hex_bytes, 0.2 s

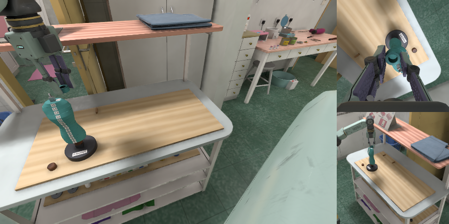R -315 225 390, 3 100 1, -25 1 -97, 26. Base. Head -43 40. Camera 543, 0 64 76, 100 0 0

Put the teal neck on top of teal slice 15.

70184D7B57DB7DA74BD49800800800800800
